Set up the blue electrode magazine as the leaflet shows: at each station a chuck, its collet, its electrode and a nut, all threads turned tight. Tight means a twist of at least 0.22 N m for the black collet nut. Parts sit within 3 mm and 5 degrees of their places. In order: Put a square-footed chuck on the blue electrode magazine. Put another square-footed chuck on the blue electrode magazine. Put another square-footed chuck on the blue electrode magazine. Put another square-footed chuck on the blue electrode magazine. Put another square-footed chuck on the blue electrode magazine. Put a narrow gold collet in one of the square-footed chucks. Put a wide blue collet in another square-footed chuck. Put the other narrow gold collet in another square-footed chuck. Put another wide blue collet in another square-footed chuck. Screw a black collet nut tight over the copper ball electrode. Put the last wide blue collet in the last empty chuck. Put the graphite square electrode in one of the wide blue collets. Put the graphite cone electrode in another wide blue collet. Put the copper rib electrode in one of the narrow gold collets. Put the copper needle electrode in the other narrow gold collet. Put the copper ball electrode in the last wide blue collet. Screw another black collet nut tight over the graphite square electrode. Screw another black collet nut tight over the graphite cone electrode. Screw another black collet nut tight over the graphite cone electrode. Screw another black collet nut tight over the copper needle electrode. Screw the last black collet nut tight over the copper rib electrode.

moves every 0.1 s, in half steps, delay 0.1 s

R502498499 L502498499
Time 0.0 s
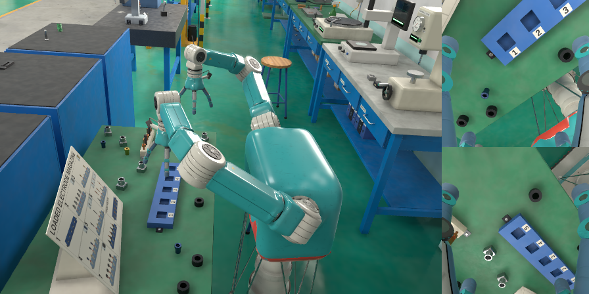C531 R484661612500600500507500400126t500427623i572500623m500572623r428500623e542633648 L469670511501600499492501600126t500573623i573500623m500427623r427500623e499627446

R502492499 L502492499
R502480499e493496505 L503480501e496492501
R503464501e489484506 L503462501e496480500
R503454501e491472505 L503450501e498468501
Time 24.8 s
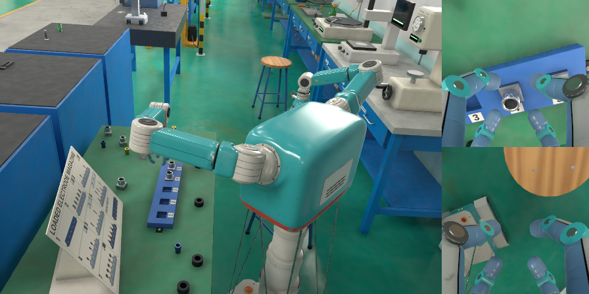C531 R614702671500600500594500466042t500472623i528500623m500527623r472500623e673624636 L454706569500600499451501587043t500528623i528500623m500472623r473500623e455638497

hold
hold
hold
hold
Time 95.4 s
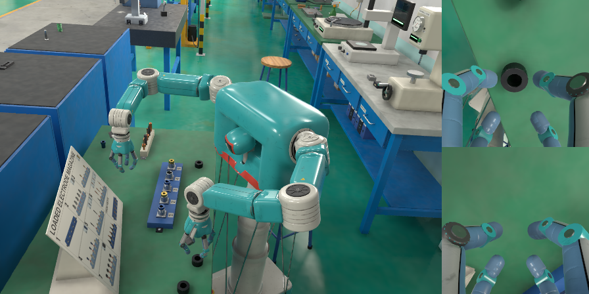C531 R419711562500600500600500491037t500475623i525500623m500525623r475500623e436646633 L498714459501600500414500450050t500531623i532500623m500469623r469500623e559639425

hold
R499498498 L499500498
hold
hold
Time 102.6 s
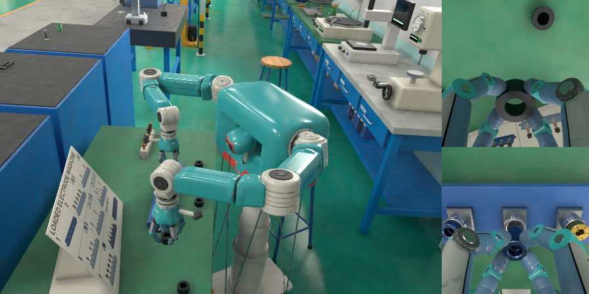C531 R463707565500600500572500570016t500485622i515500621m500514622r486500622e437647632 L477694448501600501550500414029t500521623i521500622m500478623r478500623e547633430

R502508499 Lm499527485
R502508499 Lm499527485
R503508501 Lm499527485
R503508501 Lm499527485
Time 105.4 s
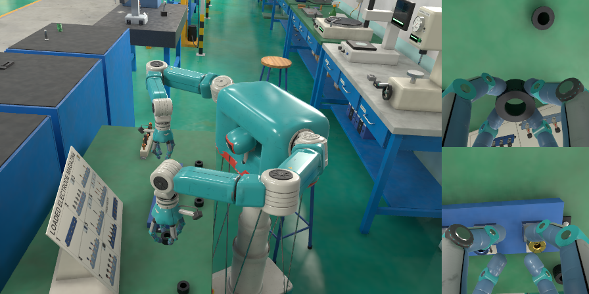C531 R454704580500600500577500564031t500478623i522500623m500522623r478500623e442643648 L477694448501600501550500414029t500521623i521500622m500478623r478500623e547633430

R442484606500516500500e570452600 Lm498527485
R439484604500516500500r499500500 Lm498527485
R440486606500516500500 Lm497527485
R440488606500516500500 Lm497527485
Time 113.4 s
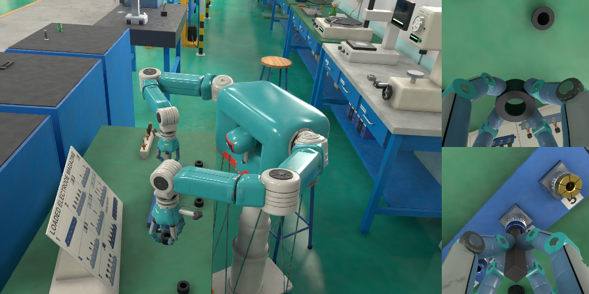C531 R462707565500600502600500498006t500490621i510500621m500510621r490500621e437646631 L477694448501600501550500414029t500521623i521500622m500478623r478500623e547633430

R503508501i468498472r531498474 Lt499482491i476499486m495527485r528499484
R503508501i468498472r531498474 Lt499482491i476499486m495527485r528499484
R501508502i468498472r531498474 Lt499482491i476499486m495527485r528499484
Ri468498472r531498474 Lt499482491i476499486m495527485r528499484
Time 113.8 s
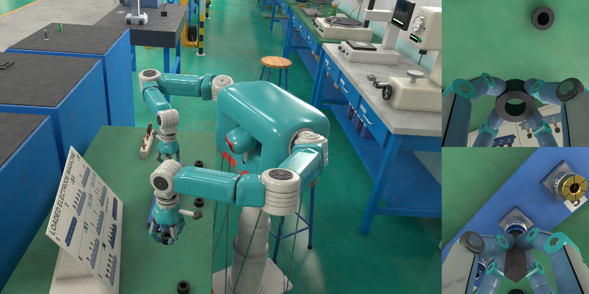C531 R463710565500600502600500498006t500490621i510500621m500510621r490500621e437648631 L477694448501600501550500414029t500521623i521500622m500478623r478500623e547633430

Ri468498472r531498474 Lt499482491i476499486m495527485r528499484
Ri468498472r531498474 Lt499482491i476499486m495527485r528499484
Ri468498472r531498474 Lt499482491i476499486m495527485r528499484
Rt500519487i474498480m500474481r525498481 Lt499482491i476499486m495527485
Rt500507496i490499495m500490495r510499495 Lt499482491i476499486m495527485r529499484
R500498500500498500500t500499500i501500500m500501500r499500500 Lt499482491i476499486m495527485r529499484
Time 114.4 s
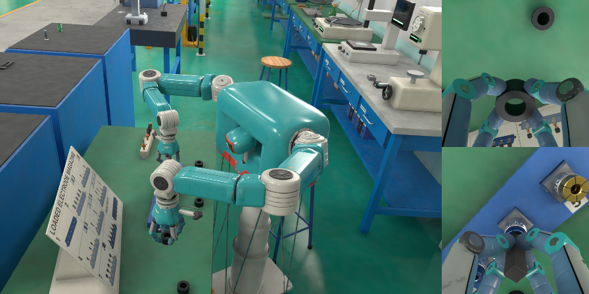C531 R462710565500600502600500498006t500490621i510500621m500510622r490500621e437648631 L477694448501600501550500414029t500521623i521500622m500478623r478500623e547633430

Rt500498500i502500500m500502500r498500500 Lt499482491i476499486m495527485
R503496501t500497500i503500500m500503500r497500500 Lt499482491i476499486m495527485r528499484
R503480501t500497500i503500500m500503500r497500500 Lt499482491i476499486m495527485
R503460501t500491501i509500501m500510501r491500501 Lt499482491i476499486m495527485
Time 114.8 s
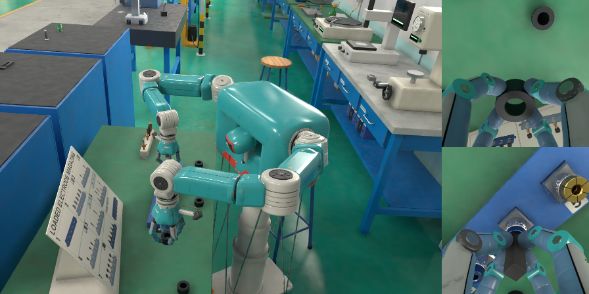C531 R462710565500600502600500499013t500487622i513500622m500513622r487500621e437648631 L477694448501600501550500414029t500521623i521500622m500478623r478500623e547633430

R501436502 Lt499482491i477499486m495527485r527499484
R498422507500498500500r493500501 Lt499482491i477499486m495527485r527499484
R484436542500490500500t500497500i504500501r496500501 Lt499482491m495527485r528499484
R470458580498480501500 Lt499482491m495527485r529499483
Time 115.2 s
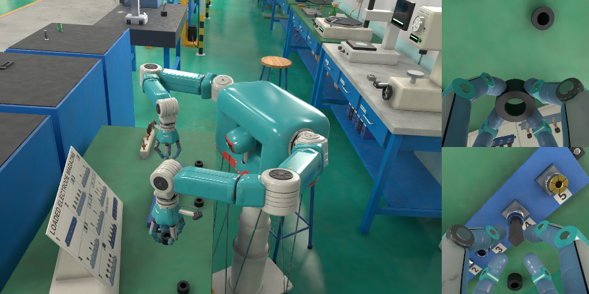C531 R462697566500600501600500501029t500479623i521500623m500521623r479500622e437641632 L477694448501600501550500414029t500521623i521500622m500478623r478500623e547633430

R457482606498472501500t500499500 Lt499481491i476499487m495528485r529499483
R452498617500468500500e565468632 Lt499481490i476499486m495528484r529499482
R451504619499468498500r499500500 Lt499481490i476499486m495528484r529499482
R451504619499468498500 Lt499481490i476499486m495527484r528499483
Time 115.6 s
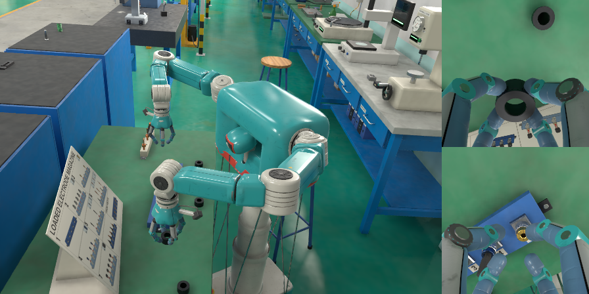C531 R452694590500600501598500521031t500478623i522500623m500522623r478500623e447634657 L477694448501600501550500414029t500521623i521500622m500478623r479500623e547633430

R450504622498466501500 Lt499481491m495527485r528499484
R449504620498466501500 Lt499481490i476499486m495527484r529499483
R449504620500466500500 Lt499481490i476499486m495527484
R449506620501466502500 Lt499481490i476499486m495527484
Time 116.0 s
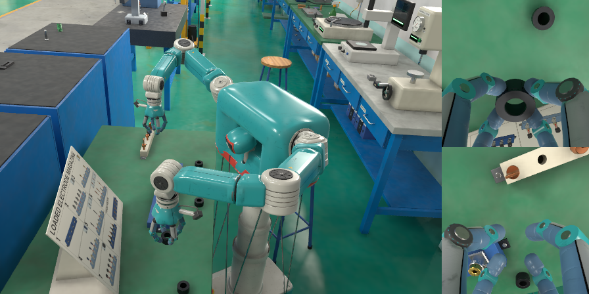C531 R441695616501600500590499544031t500478623i522500623m500522623r477500623e468626678 L477694448501600501550500414029t500521623i521500622m500478623r479500623e547633430

R449506620499466503500 Lt499481490i476499486m495527485r529499483
R450508617498468501500 Lt499481490i476499486m495527485r529499483
R459518599500472500500 Lt499481490i476499486m495527485r529499483
R469530576501478502500 Lt499481490i476499486m495527485r529499483
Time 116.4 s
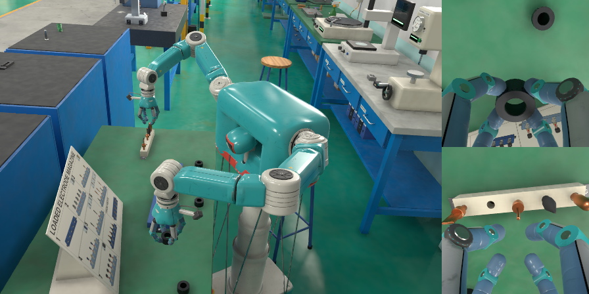C531 R431697642501600500577500564031t500478623i522500623m500522623r477500623e482618685 L477694448501600501550500414029t500521623i521500622m500478623r479500623e547633430

R482526543501488502500 Lt499481490i476499486m495527485
R495514515 Lt499481490m495527485
Lt499481490m495527485
Lt499481490m495527485
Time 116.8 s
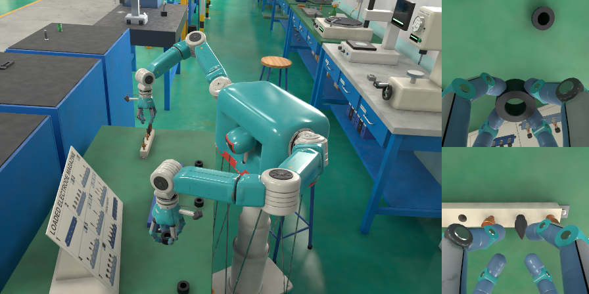C531 R428702649500600500572500570031t500478623i522500623m500522623r477500623e483618685 L477694448501600501550500414029t500521623i521500622m500478623r479500623e547633430

Lt499481490m495527485
Lt499481490m495527485
R503498501 Lt499481490m495527485
R505508509 Lt499481490m495527485
R508520516 Lt499481490m495527485
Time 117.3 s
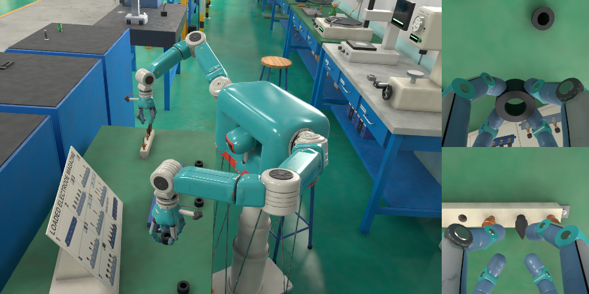C531 R428703649500600500572500570031t500478623i522500623m500522623r477500623e483618685 L477694448501600501550500414029t500521623i521500622m500478623r479500623e547633430

R507532512 Lt499481490m495527485
R504540505 Lt499481490m495527485
R502546499 Lt499481490m495527485
R502544499 Lt499481490m495527485
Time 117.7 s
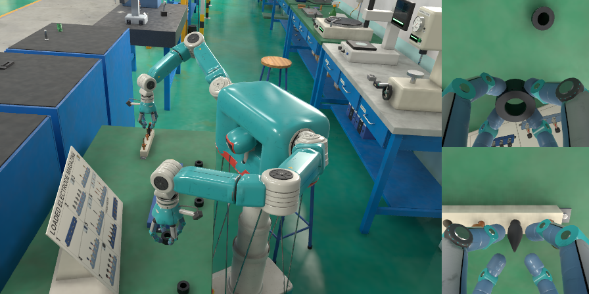C531 R429710651500600500572500570031t500478623i522500623m500522623r477500623e481619685 L477694448501600501550500414029t500521623i521500622m500478623r479500623e547633430

R503530501 Lt499481490m495527485
R503514501 Lt499481490m495527485
R500504500 Lt499481490m495527485
R500500500 Lt499481490m495527485
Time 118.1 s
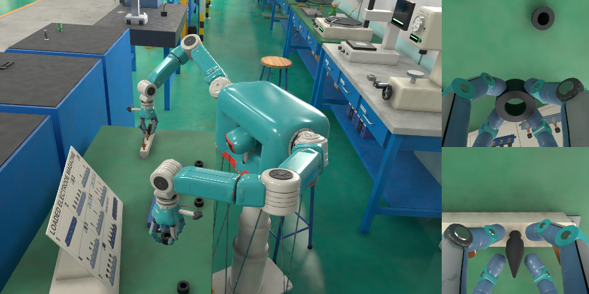C531 R429717651500600500572500570031t500478623i522500623m500522623r477500623e478622684 L477694448501600501550500414029t500521623i521500622m500478623r479500623e547633430

Lt499481490m495527485
Lt499481490i476500487m495527485
Rt500503500i496500500m500496500r504500500 Lt499481490m495527485
Rt500511500i488500500m500488500r511500500 Lt499481490m495527485
R503498501500498500500i488500500m500488500r511500500 Lt499481490m495527485
Rt500505499i495500498m500495498r505500498 Lt499481490m495527485
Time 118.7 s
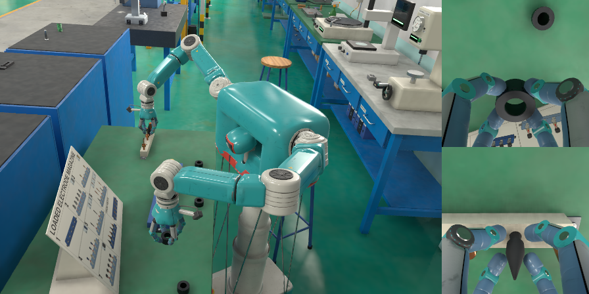C531 R429717651500600500572500570025t500481623i519500623m500519623r480500623e478622684 L477694448501600501550500414029t500521623i521500622m500478623r479500623e547633430

Rt500513493i480500488m500480488r520500489 Lt499481490m495527485
Rt500521486i470500477m500469476r531500477 Lt499481490m495527485
R503494501t500527480i463500468m500463467r537500468 Lt499481490m495527485
R503480501t500527478i463500466m500462465r538500466 Lt499481490m495527485
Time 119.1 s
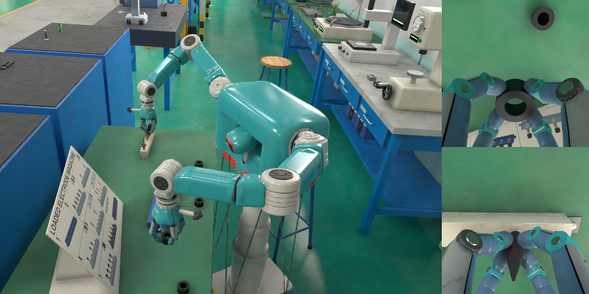C531 R429717651500600500571500570011t500488622i512500622m500512622r487500622e478622684 L477694448501600501550500414029t500521623i521500622m500478623r479500623e547633430

R500464500i463500465m500462464r538500465 Lt499481490m495527485
R500442500t500525480i465500469m500464468r536500469 Lt499481490m495527485
R504426494t500520486i471500478m500470477r530500478e529482508 Lt499481490m495527485
R518424468t500519487i472500479m500471478r529500479 Lt499481490m495527485
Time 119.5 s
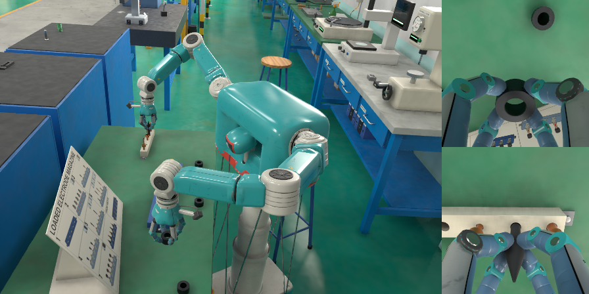C531 R429710651500600500571500570010t500488621i511500621m500512622r488500621e481619685 L477694448501600501550500414029t500521623i521500622m500478623r479500623e547633430

R533436434 Lt499481490m495527485
R543462405t500520487 Lt499481490m495527486
R547484386 Lt499481490m495527486
R544494379499498498500 Lt499481490m495527485
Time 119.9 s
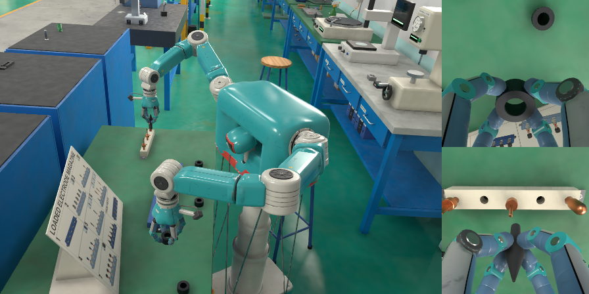C531 R435697638500600500571500570010t500488621i511500621m500512622r487500622e483618685 L477694448501600500550500414029t500521623i521500622m500478623r479500623e547632430

R541494377 Lt499481490m495527485
R538494374 Lt499481490m495527485
R535494373 Lt499481490i477500487m495527485
R532494375e400550412 Lt499481490m495527485
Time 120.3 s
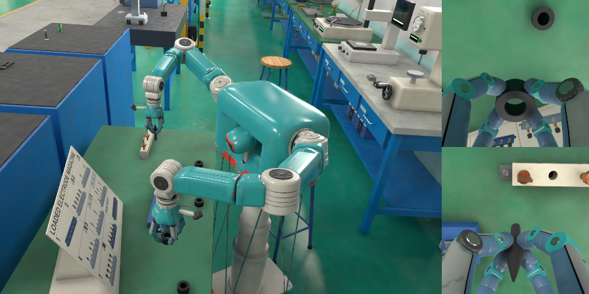C531 R443696611500600500570500571010t500488622i511500621m500512622r487500622e466627677 L477694448501600500550500414029t500521623i521500622m500478623r479500623e547632430

R529494373e406540394 Lt499481490m495527485
R527494374e417534377 Lt499481490m495527485
R525494373 Lt499481490m495527485
R525494373 Lt499481490m495527485
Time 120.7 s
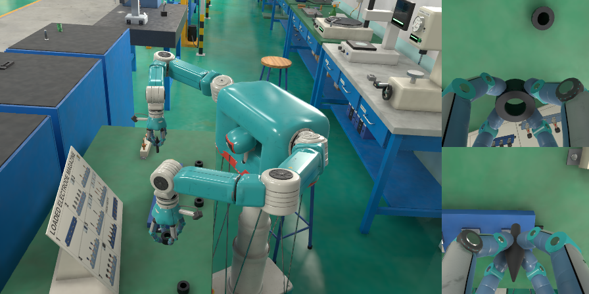C531 R449696583500600500571500571010t500488622i511500621m500512622r487500622e445636655 L477694448501600500550500414029t500521623i521500622m500478623r479500623e547633430

R524494371 Lt499481490m495527485
R524494371 Lt499481490m495527485
R522494372 Lt499481490m495527485
R525494373 Lt499481490m495527485
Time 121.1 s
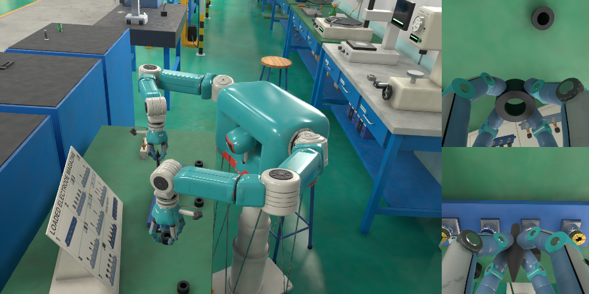C531 R453695555500600500571500571010t500488622i511500621m500512622r487500622e436641625 L477694448501600500550500414029t500521623i521500622m500478623r479500623e547633430

R525494373t500522485i470500478m500469477r531500476 Lt499481490m495527485
R525494373t500524482i467500473m500466472r534500471 Lt499481490m495527485
R526498377t500527479i464500468m500463467r537500467 Lt499481490m495527485
R524510395t500528477i463500465m500462464r538500464 Lt499481490m495527485
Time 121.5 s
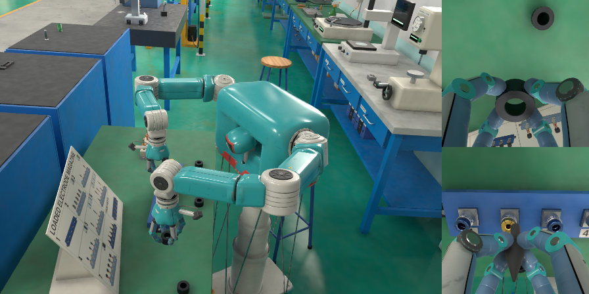C531 R458694527500600500571500571010t500488621i511500622m500512622r488500622e439642596 L477694448501600500550500414029t500521623i521500622m500478623r479500623e547633430

R521522419i463500466 Lt499481490m495527485
R512520457 Lt499481490m495527485
R503512486498502501500 Lt499481490m495527485
R500504500 Lt499481490m495527485
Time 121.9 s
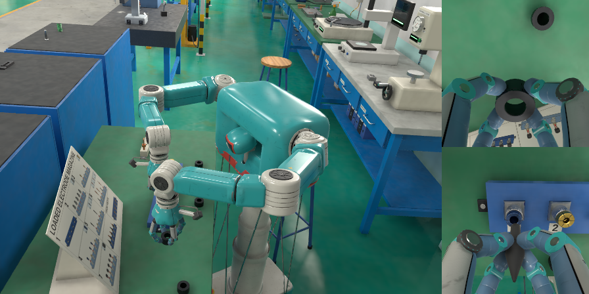C531 R462698509500600500571500571010t500488621i511500621m500512622r488500621e446644580 L477694448501600501550500414029t500521623i521500622m500478623r479500623e547633430

Lt499481490m495527485
Lt499481490m495527485
Lt499481490m494527485
Lt499481490m494527486
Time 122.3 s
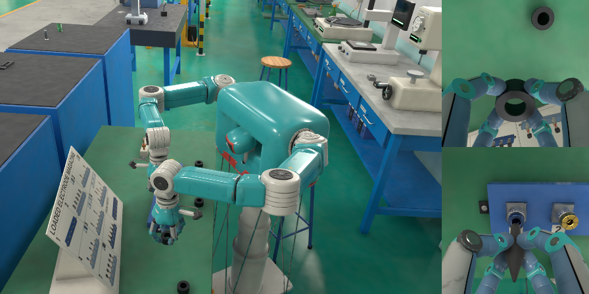C531 R461699509500600499571500570010t500488621i511500621m500512622r488500621e446645580 L477694448501600501550500414029t500521623i521500622m500478623r479500623e547633430

Lt499481490m494527486
R503500501 Lt499481490m494527486
R504504500 Lt499481490m494527485
R504506500 Lt499481490m494527485
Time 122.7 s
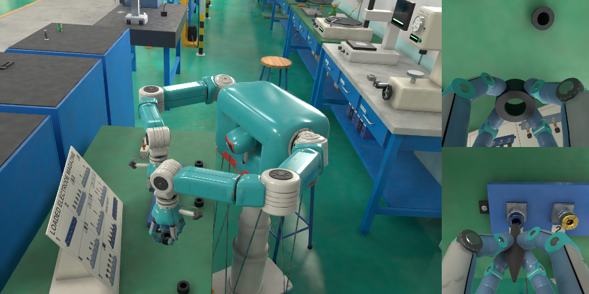C531 R461699509500600499571501570010t500488621i511500621m500512622r488500621e446645580 L477694448501600501550500414029t500521623i521500622m500478623r479500623e547633430

R504508500 Lt499481490m494527485
R503508503 Lt499481490m494527485
R503508503 Lt499481490m494527485
R503508501 Lt499481490m494527485
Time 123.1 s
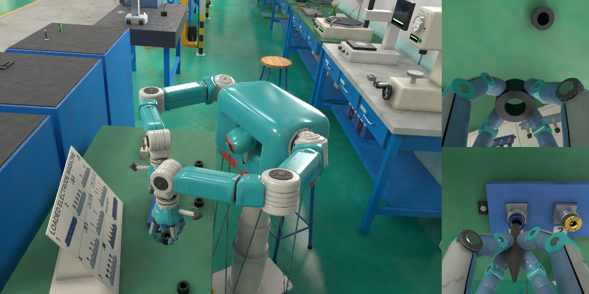C531 R462702509500600499571500570010t500488621i511500621m500512622r488500621e446646579 L477694448501600501550500414029t500521623i521500622m500478623r479500623e547633430

R503508501 Lt499481490m494527485
R503506501 Lt499481490i477500488m494527485
R503506501 Lt499481490m494527485
R503508501 Lt499481490m494527485
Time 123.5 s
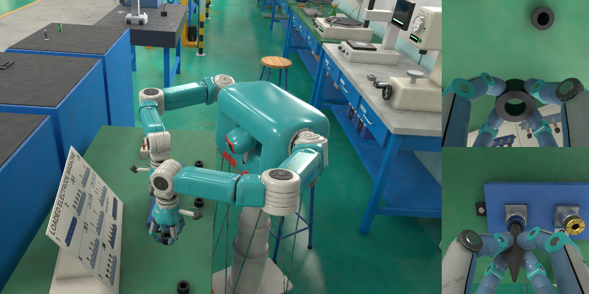C531 R462704509500600499571500570010t500488621i511500621m500512622r488500621e446647580 L477694448501600501550500414029t500521623i521500622m500478623r479500623e547633430

R500508500 Lt499481490m494527486
R500508500 Lt499481490m494527486
R503508501 Lt499481490m494527486
R503508501 Lt499481490m494527486
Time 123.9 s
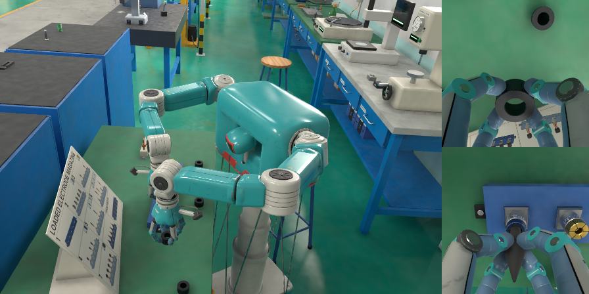C531 R462706509500600499571501570010t500488621i511500621m500512622r488500621e446649579 L477694448501600501550500414029t500521623i521500622m500478623r479500623e547633430

R503508501 Lt499481490m494527486
R503508501 Lt499481490m494527486
R503506501 Lt499481490m494527485
R501506502 Lt499481490m494527485
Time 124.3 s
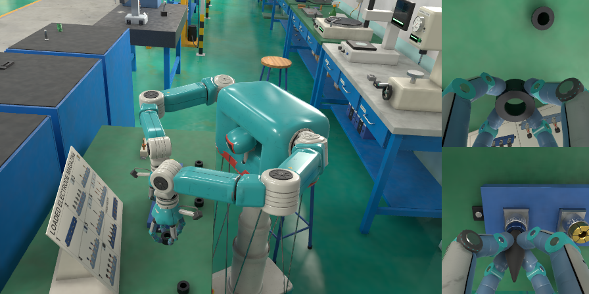C531 R462709509500600499571500570010t500488621i511500621m500512622r488500621e447650579 L477694448501600501550500414029t500521623i521500622m500478623r479500623e547633430

R501508502 Lt499481490m494526486
R502508499 Lt499481490m494526486
R502508499 Lt499481490m494526486
Lt499481490m494527486
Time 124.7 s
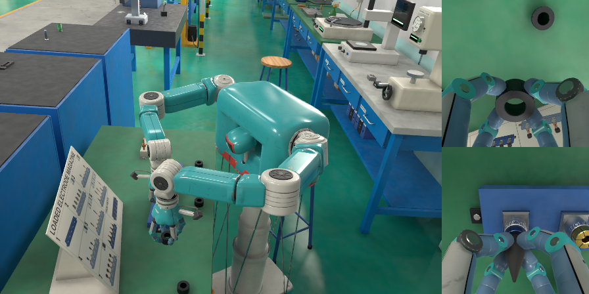C531 R462711509500600499571501570010t500488621i511500621m500512622r488500621e447651579 L477694448501600501550500414029t500521623i521500622m500478623r479500623e547633430

R501500502 Lt499481490m494527486
Lt499481490m494527485
Lt499481490m494526485
Ri464500467m500462465 Lt499481490i478500488m494526485
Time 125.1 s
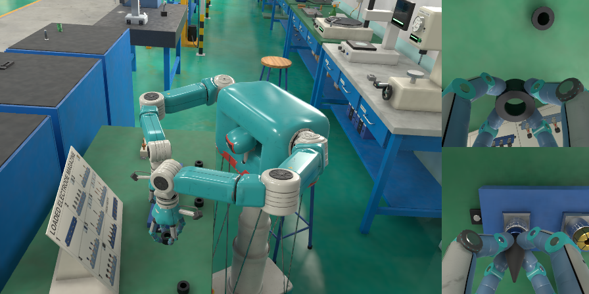C531 R462711509500600499571501570010t500489621i511500621m500512622r488500621e447652579 L477694448501600501550500414029t500521623i521500622m500478623r479500623e547633430

Rt500516490i478500486m500477485r523500485 Lt499481490m494526486
R501500502502502499500t500499500i499500500m500499500r501500500 Lt499481490i477500488m494527486
Rt500498500i501500500m500501500r499500500 Lt499481490m494527486
Rt500498500i502500500m500502500r498500500 Lt499481490m494527486
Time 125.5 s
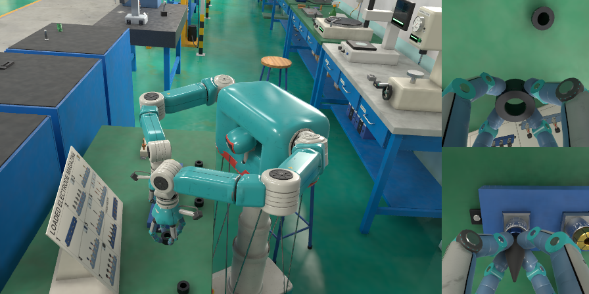C531 R462711509500600499572500570011t500488621i512500622m500513622r487500622e447652579 L477694448501600501550500414029t500521623i521500622m500478623r479500623e547633430

R501492502t500497499i503500499m500503499r497500499 Lt499481490m494527485
R503472501t500494500i507500500m500507500r494500500 Lt499481490m494527485
R503442501t500492501i509500500m500508500r493500500 Lt499481490m494527486
R501418502t500495502i507500501m500506501r494500501 Lt499481490m494527486
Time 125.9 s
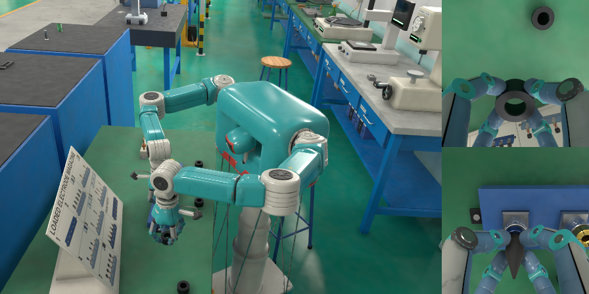C531 R462709509501600500572500569019t500484621i515500622m500516622r483500622e447650579 L477694448501600501550500414029t500521623i521500622m500478623r479500623e547633430

R493420522t500497501i504500501 Lt499481490m494527486
R482442558t500499501 Lt499481490m494526486
R471468592r499500501 Lt499481490m494526485
R467488611500500500500 Lt499481490i478500488m494526485
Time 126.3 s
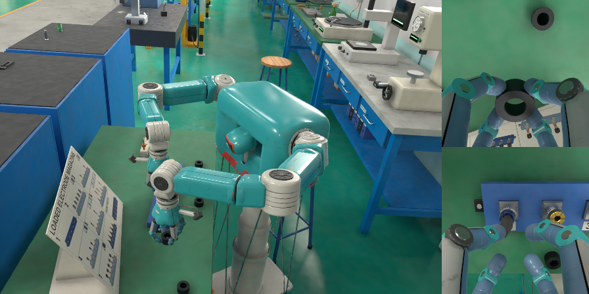C531 R460694514500600500572500569030t500478623i522500623m500522623r478500623e444642585 L477694448501600501550500414029t500521623i521500622m500478623r479500623e547633430

R465500616m500501500 Lt499481490m494526486
R463504617 Lt499481490m494526486
R461504617 Lt499481490i477500488m494527486
R464504619 Lt499481490m494527486
